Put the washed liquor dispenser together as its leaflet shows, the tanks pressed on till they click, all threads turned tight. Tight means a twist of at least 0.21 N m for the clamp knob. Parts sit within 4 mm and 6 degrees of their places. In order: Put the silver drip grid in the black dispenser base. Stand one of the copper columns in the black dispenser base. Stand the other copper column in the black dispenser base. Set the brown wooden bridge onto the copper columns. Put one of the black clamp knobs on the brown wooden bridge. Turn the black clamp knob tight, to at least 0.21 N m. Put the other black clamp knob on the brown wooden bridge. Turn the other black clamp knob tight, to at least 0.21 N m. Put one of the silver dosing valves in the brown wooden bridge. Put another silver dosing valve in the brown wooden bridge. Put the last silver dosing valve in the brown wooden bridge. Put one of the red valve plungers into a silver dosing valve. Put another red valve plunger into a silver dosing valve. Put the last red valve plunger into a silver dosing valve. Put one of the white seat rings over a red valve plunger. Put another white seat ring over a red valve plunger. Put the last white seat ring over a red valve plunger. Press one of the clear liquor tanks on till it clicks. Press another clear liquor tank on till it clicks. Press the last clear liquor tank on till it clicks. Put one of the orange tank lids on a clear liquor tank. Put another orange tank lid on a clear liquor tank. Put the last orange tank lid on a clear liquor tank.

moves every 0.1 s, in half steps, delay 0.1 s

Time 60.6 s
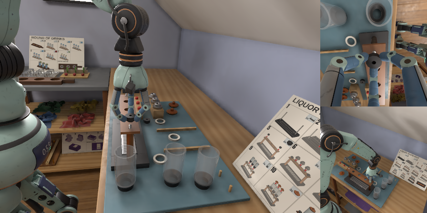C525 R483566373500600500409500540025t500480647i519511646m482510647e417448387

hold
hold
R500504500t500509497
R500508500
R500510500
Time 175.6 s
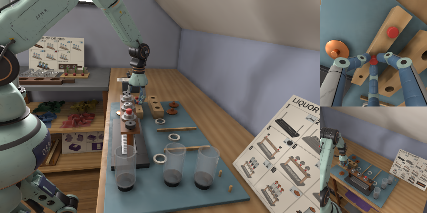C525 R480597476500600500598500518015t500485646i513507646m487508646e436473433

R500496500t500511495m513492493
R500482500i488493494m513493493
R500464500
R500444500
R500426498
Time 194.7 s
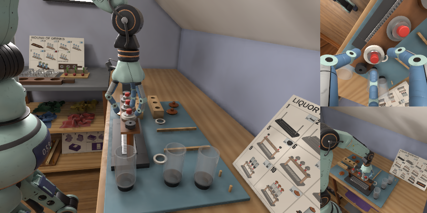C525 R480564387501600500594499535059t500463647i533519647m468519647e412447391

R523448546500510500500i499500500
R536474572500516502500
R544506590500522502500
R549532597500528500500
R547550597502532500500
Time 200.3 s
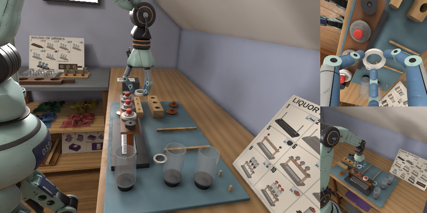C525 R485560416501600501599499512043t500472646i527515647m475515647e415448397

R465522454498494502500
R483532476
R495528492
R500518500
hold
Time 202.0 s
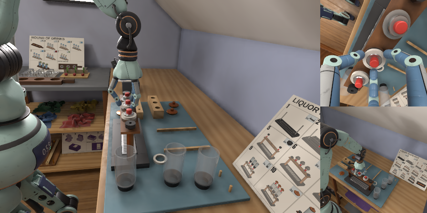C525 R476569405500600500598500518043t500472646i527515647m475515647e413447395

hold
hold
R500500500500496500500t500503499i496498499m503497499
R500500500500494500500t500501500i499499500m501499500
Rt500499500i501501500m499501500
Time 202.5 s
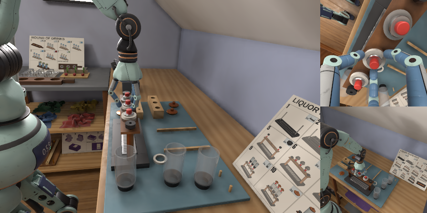C525 R476570405500600500598500520043t500472646i527515647m475514647e414447395

R500496500t500497500i503502500m497502500
R500480500500502500500t500495500i505503500m496503500
R504462498500506500500t500492500i506504500m493504500
R513456491500514500500i504502500
R528460477500524500500
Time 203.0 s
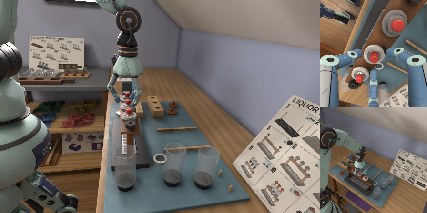C525 R477564404500600500599500517056t500465647i532518647m469518647e411446394

R555480456500548500500
R580504437500572500500
R591526428500586500500
R589542430498588498500
R574568440498568498500
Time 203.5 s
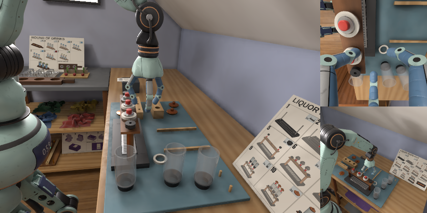C525 R495564390499600500591501459060t500462647i533519647m467519647e421450392

R557592453500540498500
R541612467500518498500
R524616481
R509604493
R502588498
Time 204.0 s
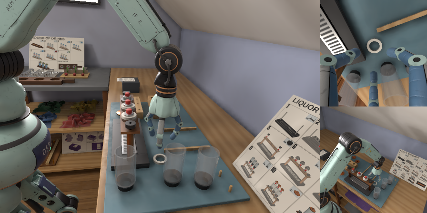C525 R507590380499600500577501436060t500462647i533519647m467519647e444465387

R500562500500500498500
R500538502
R500518502
hold
R498502500
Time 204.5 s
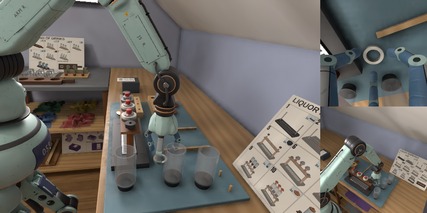C525 R507602380500600500577500436060t500462647i533519647m467519647e452473386

hold
hold
R500508500
R500516500
R500520500
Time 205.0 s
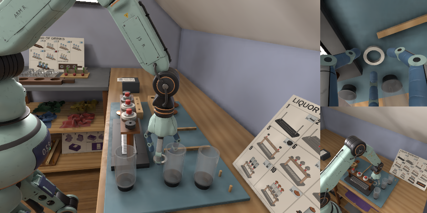C525 R507604380500600500577500436060t500462647i533519647m467519647e452473386

R502516502
R500512502
R500506500
hold
R500502500
hold
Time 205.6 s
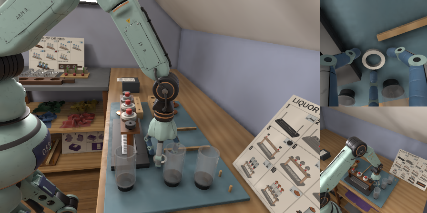C525 R507607380500600500577500436060t500462647i533519647m467519647e454475386

Ri500501499m501500500
Rt500506500i494497500m506497500
Rt500512500i489494500m511494500
R500502500t500512500
Rt500505500m512493500
Ri499499499m506496499
Rt500504499i495497498m506497498
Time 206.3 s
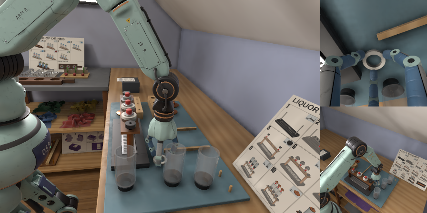C525 R507607380500600500577500436044t500472647i525514648m472516648e454475386

Rt500506498i494496497m507496497
Rm506496497
hold
hold
R500492500500500500500
R500478500
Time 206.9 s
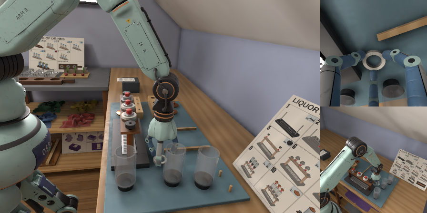C525 R507607380500600500577500436042t500473647i524514647m472516647e454475386

R500458500500498500500
R498440502500496500500
R491416509500490500500
R484398520500482500500
R475390533500476500500
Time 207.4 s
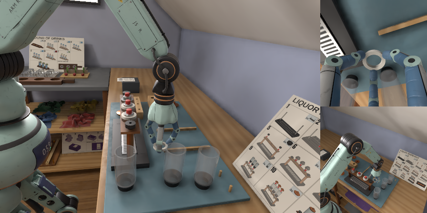C525 R506590381501600500581499441042t500473647i524514647m472516647e446467387

R467396544500470502500
R456406557500466502500
R449418568500464502500
R440430577500462502500
R437440581500462502500
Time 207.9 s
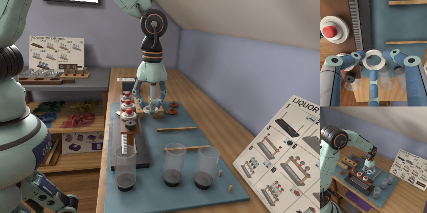C525 R495565396501600499595499467042t500473647i524514647m472516647e425452393

R433448586500464502500
R433456588500468502500
R437478583500474502500
R442504575502480502500
R459532551502488502500
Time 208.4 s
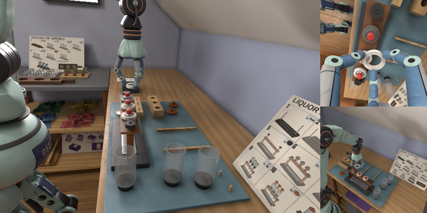C525 R477554418501600499600499496042t500473647i524514647m472516647e408445396

R479550528502494502500
R491550513
R496536504
R500518500
hold
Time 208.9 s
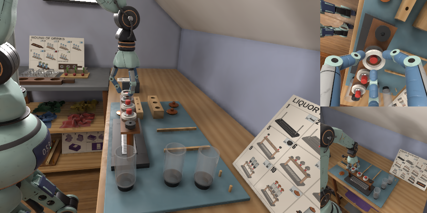C525 R473565424500600500600500500042t500473647i524514647m472516647e410446398

R500500500
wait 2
R500502500
R500506500
R500510500
R500512500m506497498
R500512500
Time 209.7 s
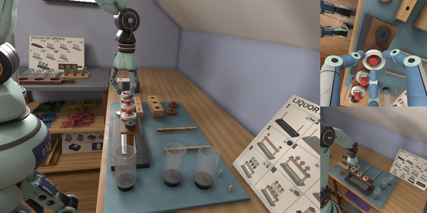C525 R473566424500600500600500500042t500473647i524514647m472516647e411447399

R500514500
R500514500
R500512500
hold
hold
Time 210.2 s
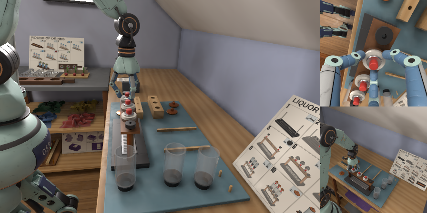C525 R473570424500600500600500500042t500473647i525514647m473516646e414448400

hold
R500500502500496500500t500502499i497498499m503499499
R500500502500494500500t500499500i499500500m501500500
R500500500t500498500i502501500m498501500
R500496500t500496500i504502500m496502500
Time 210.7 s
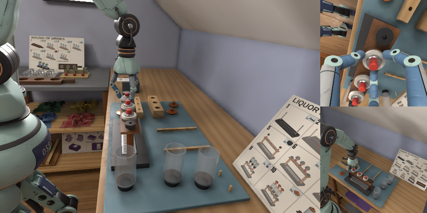C525 R473570424500600500600500503043t500472647i525514647m472516647e414448400

R500480500500502500500t500488500i509505500m491505500
R502460498500504500500t500481500i516510500m485509500
R511446487500504500500i514508500m489506500
R525446471
R552462446500498500500
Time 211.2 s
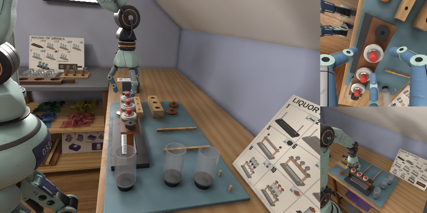C525 R474562423500600500600500501075t500455647i538522647m460524647e410446398

R574484423500496500500i501501500
R587502412498494500500
R588512408498492500500
R588518406498492500500
R588520408498490498500
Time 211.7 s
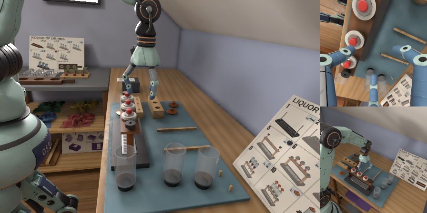C525 R493558403500600500600500505081t500452647i542524647m458524647e419450395

R588520408498490498500
R588520408500492498500
R588520408500492498500
R588520406498492498500
R588522408498492498500
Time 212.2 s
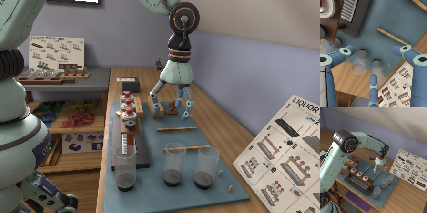C525 R516563378499600501599501513081t500452647i542524647m458524647e439461387

R585524412498494498500
R572532426498496498500
R556538442
R533538468
R513534489
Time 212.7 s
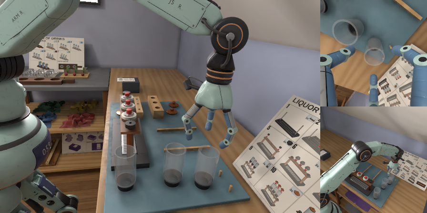C525 R537570357499600500598501518081t500452647i542524647m458524647e457480376

R502520500
R500506500
hold
hold
R500518500t500505500i496497500m504497500
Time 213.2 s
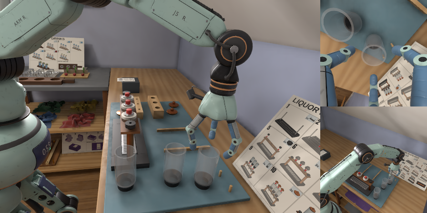C525 R538575355500600500598500518081t500452647i542524647m458524647e458483375

R500534500
R500538500m504498500
R500530500t500504499i495497499m505497499
R500520500t500501500i499500500m501500500
R500512500
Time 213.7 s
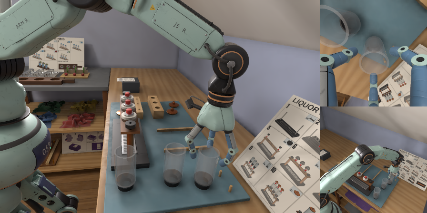C525 R538582355500600499598500518069t500457646i537521646m463521646e460486375

R500506500
hold
hold
Rt500506500i495497500m505497500
Rt500512500i490494500m510494500
Rt500512500i489494500m510494500
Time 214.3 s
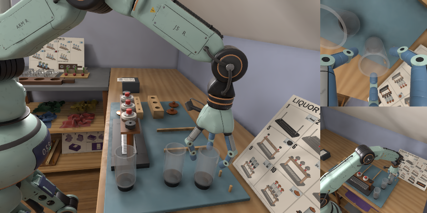C525 R538583355500600499598500518066t500460647i535521647m464521647e460486375

Rt500513500i489494500m511494500
Rt500506498i493496498m507496498
Rt500518493i477486490m522487490
Rt500529486i464478478m535479479
Rt500533484i460477474m539477475
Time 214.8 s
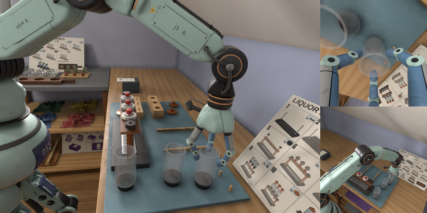C525 R538583355500600499598500518052t500467647i530517647m471517647e460486375

Rt500532484
Rm537478476
Rt500531485i461477475
Rm537477476
hold
R500496502
R500482502
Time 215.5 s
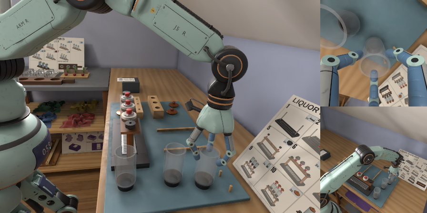C525 R538583355500600499598500518050t500468646i530517647m471518646e460486375

R497462506
R487438526
R475422551
R461424571
R451432582
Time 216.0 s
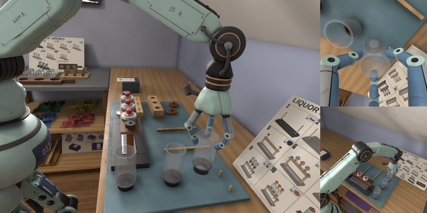C525 R535571361500600499598500518050t500468646i530517647m471518646e455478378

R434434576
R418434559
R408432544
R403432535
R400434527
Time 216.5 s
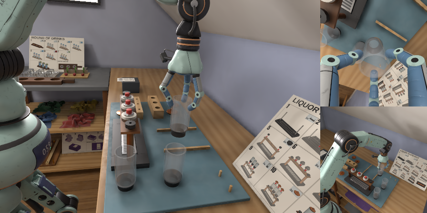C525 R517553379501600499598499518050t500468646i530517647m472518646e435458387

R398436523
R396440520
R397448517
R413474516
R435498513
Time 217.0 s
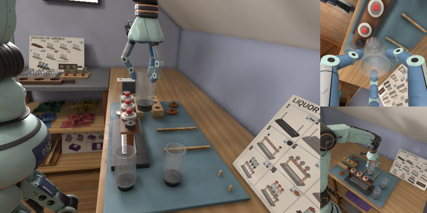C525 R489537385501600499598499518050t500468646i530517647m472518646e406445391

R464516506
R486522502
R496516500
R500506500
hold
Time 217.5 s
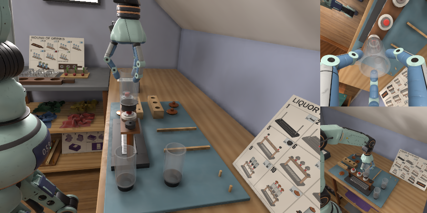C525 R480539387500600499598500518050t500468646i530517647m472518646e399443391

hold
R500508500
R500518502
R500520502
R502516500
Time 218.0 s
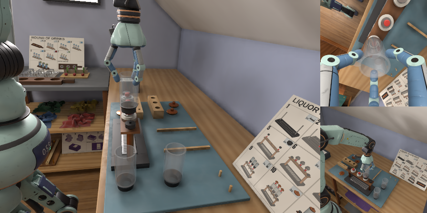C525 R479542387500600499598500518050t500468646i530517647m472518646e400443391

R500514498
R498516498
R498522500
R500528500i461478476m536476477
R500518500i462478476m537478477
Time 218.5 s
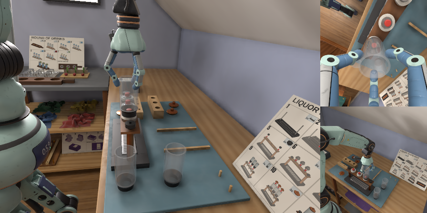C525 R479545387501600500598499518050t500468646i529517646m472517646e401443391

R500506500
R500498500
R500492500
R500490500
hold
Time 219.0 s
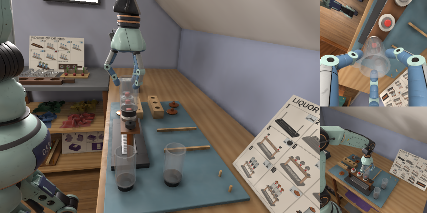C525 R480544387500600500598500518050t500468646i530517646m472518646e401444391

hold
hold
R500504500500496500500t500517494i478488491m520487491
R500508500500494500500t500500501i499500500m501500500
Rt500498500i501501500m498501500
R500496500t500496500i503502500m497502500
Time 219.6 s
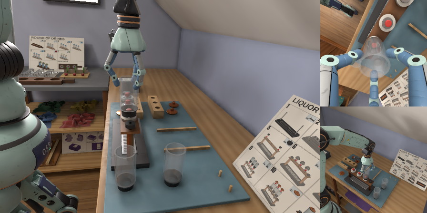C525 R479545387500600499598500520053t500467646i531518646m471518646e401444391

R500476500500502500500t500490499i508505500m492505500
R502454498500504500500t500480500i515509500m483509500
R513446489500504500500t500485500i512507500m486507500
R529454475i507504500m491504500
R559480453m498500500
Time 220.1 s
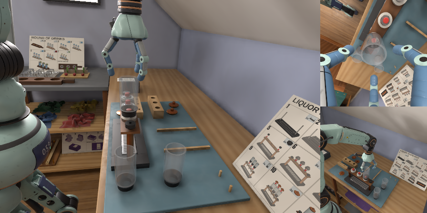C525 R481535385500600500598500518087t500448646i544526647m456526646e399443391

R583510435
R592532423
R590546424
R581564431
R574582438
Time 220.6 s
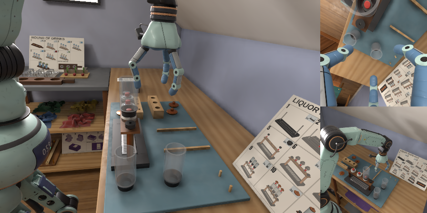C525 R503541367499600500598501518088t500448646i545526647m455526646e420450386

R559600451
R544610465
R526604479
R511588491
R502564498
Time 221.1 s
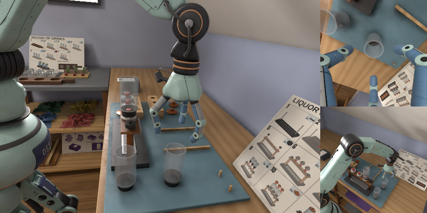C525 R515567357499600500598501518088t500448646i545526647m455526646e440463379

R500540500
R500520500
hold
hold
hold
R500522500t500512500i490494500m510494500
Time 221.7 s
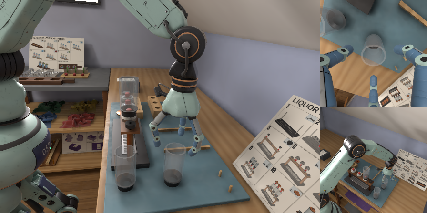C525 R515575356500600499598500518088t500448646i545526647m455526646e444466378

R500542500m511494500
R500542500t500512500i490494500m511494500
R500532500t500511500i490494500m510494500
R500518500t500511500i489494500m510494500
Rt500511500i489494500m510494500
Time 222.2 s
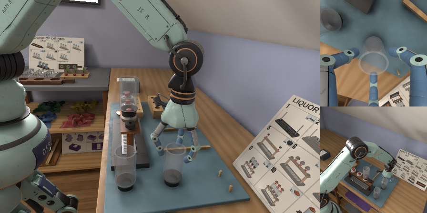C525 R515583356500600499598500518061t500462646i534520647m467519647e447469377

Rt500501500i499499500m501499500
Rt500512496i484491494m516491494
R500498500t500524490i470482484m530483484
R500482502t500533484i461478475m539478475
R499460510t500531485
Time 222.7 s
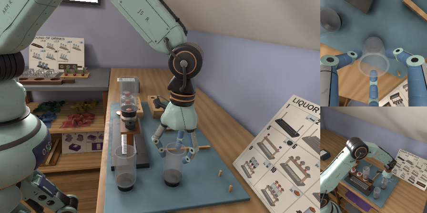C525 R515583356500600499598500518052t500466646i529517647m471517647e447470377

R498436536500498500500
R495420567500496500500i464477477
R492420591500494500500
R491430604500494500500
R492436608502492500500
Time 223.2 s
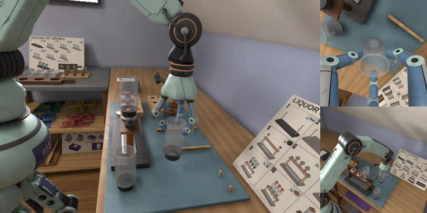C525 R514566370500600499598500521050t500468646i529517646m471517646e439461384

R488438608502492500500
R478436607500490502500
R463434603500490502500
R441434585502490500500
R420436561502492500500
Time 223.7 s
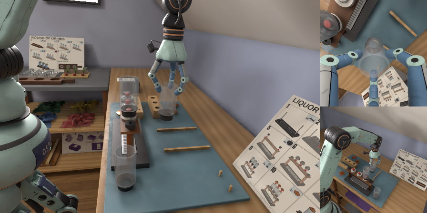C525 R509549399500600499596500529050t500468646i529517646m471517646e428454394

R399444529502494502500
R388456504502494502500
R398476491
R416492487500498502500
R449510492
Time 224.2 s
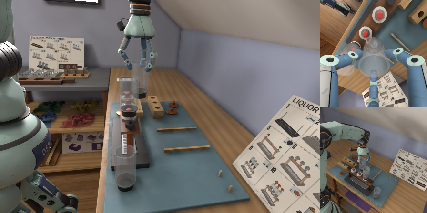C525 R484536406501600500594499534050t500468646i529517646m471517646e402444393

R479522496
R496518498
hold
hold
hold
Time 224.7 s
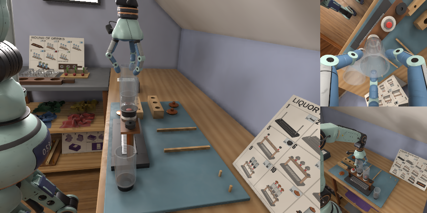C525 R477539405500600500594500535050t500468646i529517646m471517646e397443392

R498510500
R498520500
R498520500
R500518500
R500516500
